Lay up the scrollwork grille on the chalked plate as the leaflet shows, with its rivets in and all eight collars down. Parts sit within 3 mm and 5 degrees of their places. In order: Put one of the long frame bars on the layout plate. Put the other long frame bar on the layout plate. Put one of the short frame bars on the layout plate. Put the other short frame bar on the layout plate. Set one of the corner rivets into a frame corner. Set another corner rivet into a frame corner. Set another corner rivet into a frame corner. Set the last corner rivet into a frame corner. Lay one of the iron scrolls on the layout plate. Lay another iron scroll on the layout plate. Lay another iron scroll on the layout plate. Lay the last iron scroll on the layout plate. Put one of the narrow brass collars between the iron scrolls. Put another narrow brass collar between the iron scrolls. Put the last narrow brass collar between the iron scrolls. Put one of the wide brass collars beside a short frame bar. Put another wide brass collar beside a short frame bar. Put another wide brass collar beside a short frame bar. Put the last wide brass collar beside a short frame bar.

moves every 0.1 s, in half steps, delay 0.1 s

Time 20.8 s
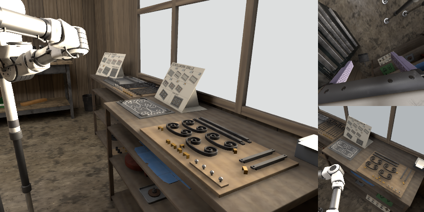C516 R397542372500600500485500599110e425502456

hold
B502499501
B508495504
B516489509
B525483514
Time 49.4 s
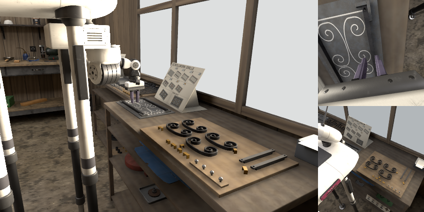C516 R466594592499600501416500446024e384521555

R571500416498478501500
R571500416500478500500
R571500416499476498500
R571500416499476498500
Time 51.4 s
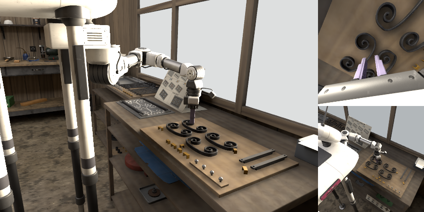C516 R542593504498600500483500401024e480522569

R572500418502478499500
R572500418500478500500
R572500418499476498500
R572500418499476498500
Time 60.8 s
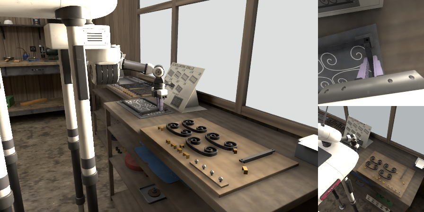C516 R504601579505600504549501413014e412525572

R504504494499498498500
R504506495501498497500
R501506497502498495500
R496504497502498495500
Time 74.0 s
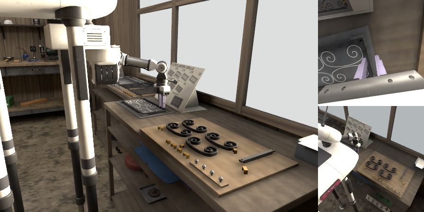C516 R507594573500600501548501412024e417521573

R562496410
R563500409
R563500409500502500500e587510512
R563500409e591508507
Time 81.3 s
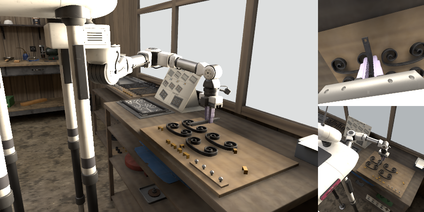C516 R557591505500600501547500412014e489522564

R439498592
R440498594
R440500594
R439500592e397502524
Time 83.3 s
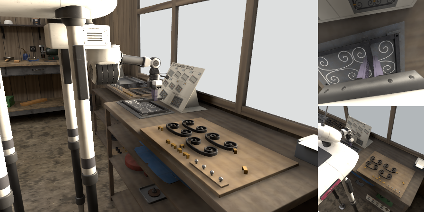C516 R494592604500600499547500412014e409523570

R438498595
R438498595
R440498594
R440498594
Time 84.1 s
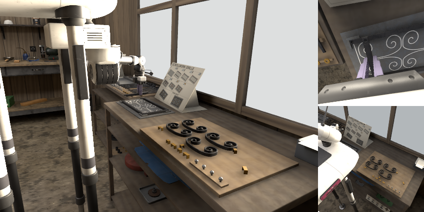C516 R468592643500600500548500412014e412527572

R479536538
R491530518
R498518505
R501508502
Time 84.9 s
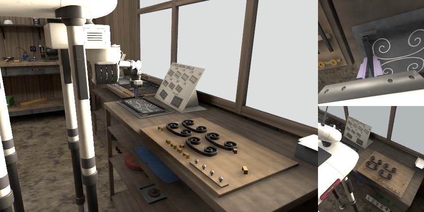C516 R463600652500600500548500412014e417532574

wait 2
R506500499503500496500
R508502498504500491500
R505502497504500491500
R502502499504500494500
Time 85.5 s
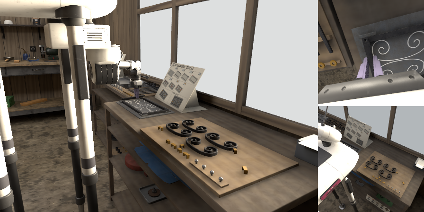C516 R464601652504600502548500412014e415533573

R497502504
R495502507500502500500
R498506505501502497500
R501508502504502495500
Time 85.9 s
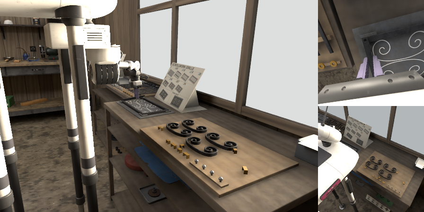C516 R463602652506600503548500412014e413533573

R495506496
R494502492
R495506494497502504500
R496510497496500506500
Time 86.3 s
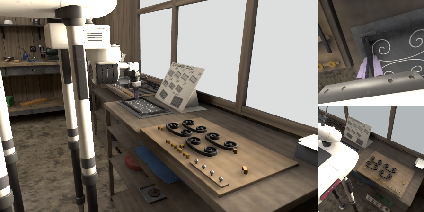C516 R463603651507600505547501412014e411534572

R494508501496496506500
R494504505499492503500
R495508503497494504500
R496510502497498504500
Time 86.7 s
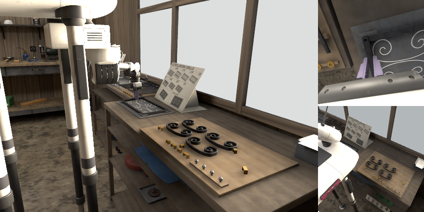C516 R463604652504600503549500413014e414534572

R500508500498500505500
R504504498498502505500
hold
hold
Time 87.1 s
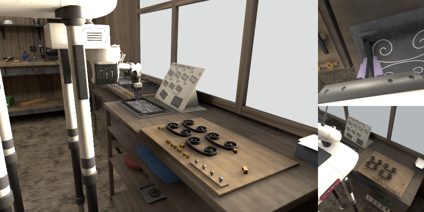C516 R463605652501600501548501412014e416534573

hold
R502504499498500501510
hold
hold
hold
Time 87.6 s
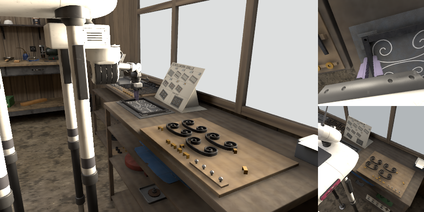C516 R463605652501600501548500412016e417534573

hold
hold
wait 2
R502492499
R502480499
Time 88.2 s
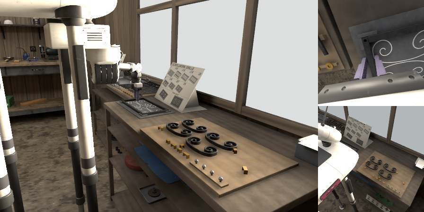C516 R463605652501600500548500412024e417534574

R500460500
R503448492
R513452469
R526464442
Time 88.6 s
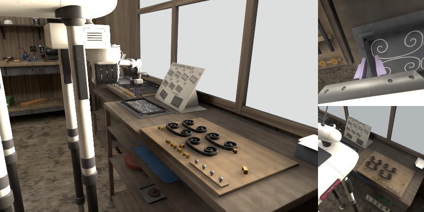C516 R464597650501600501548500412024e416531573

R538480417
R544490406
R547498399
R546500397e470496486
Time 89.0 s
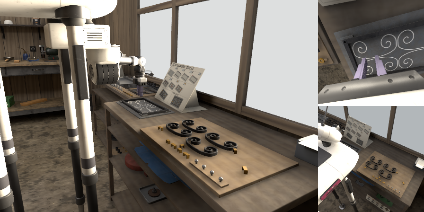C516 R472593633500600501548501412024e407525570

R546502397
R546502397
R547500399
R548500397
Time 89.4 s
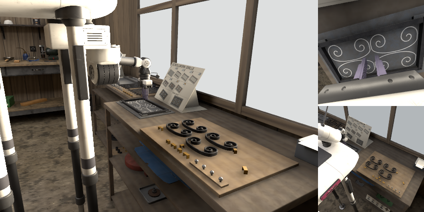C516 R481593612500600502548501412024e402524567

R546500397497500499500
R544500398
R542500398
R542500398
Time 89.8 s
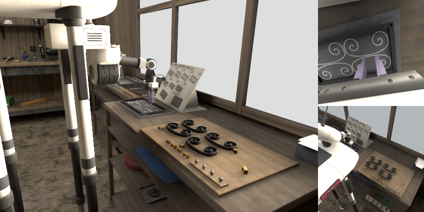C516 R491593590500600501548501412024e402522567

R541500396e524504512
R541500396e528506515
R538500395e538502517
R536500396e545494517
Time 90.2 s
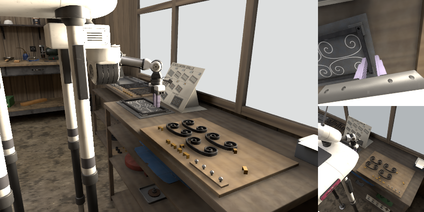C516 R499593568500600501548501412024e407521570

R535500397
R534500395
R534498395497500499500
R533498393
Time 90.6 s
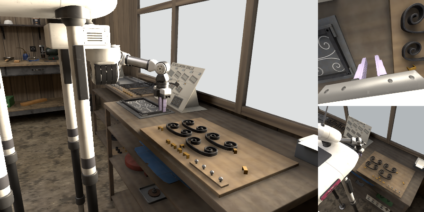C516 R506593546501600502548501412024e419520573

R531500394498500501500
R528500393
R528500393
R528500393e614508498
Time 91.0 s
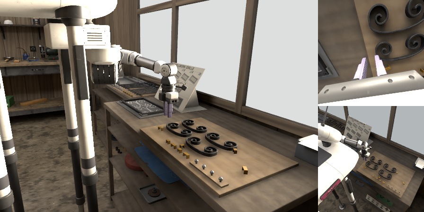C516 R513593524500600501548501412024e438520577

R526500394e615514492
R524500393e622512480
R524500393e626506469
R524500393
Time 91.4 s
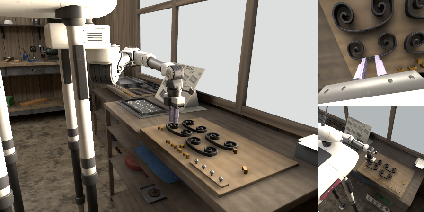C516 R518593501501600501548501412024e462521575

R523500391498500501500
R521500392
R519500393
R519500393
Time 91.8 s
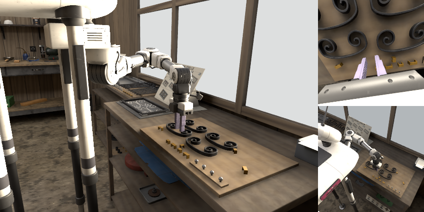C516 R523593479500600501548501412024e489522565

R518500392
R518500392
R518500392
R519500393
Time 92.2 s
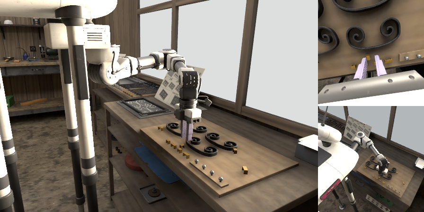C516 R527593456500600501548500412024e510523547

R518500399
R516500409
R513500424
R510502441
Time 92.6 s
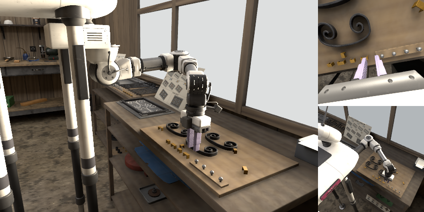C516 R531593435500600501548500412024e524524527

R507504465
R504506482500500500500
hold
R499504498
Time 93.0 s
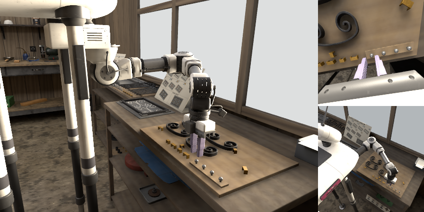C516 R532594428500600501548500412024e528524518

R500502500
hold
hold
hold
R500512500501500497500
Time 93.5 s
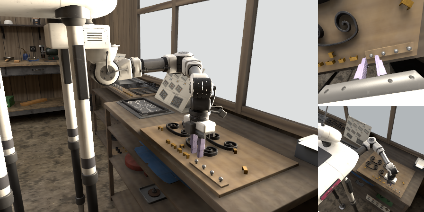C516 R532594428500600501548500412024e528525518

R501524497
R499528498
R500524500498500501500e500522504
R500518500
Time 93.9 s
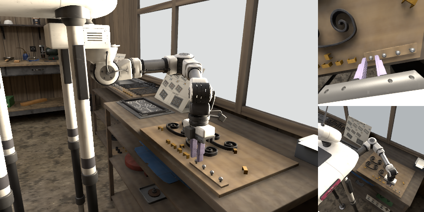C516 R532598428502600501548500412024e528526517

R500514500
R500508500
R500504500
R500502500
